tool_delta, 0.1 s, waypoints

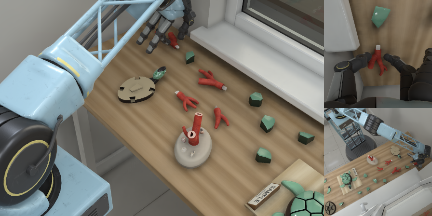R 51 903 1268, 0 100 0, -84 0 -55, 33, tips 0 -30 175, 30 123 158, 0 26 177, -30 125 157. Base. Camera 945, 1 71 71, 100 -1 0

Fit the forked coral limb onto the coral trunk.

R500500510499500500502t500500501i500500500m500503501r500501499 B500500500
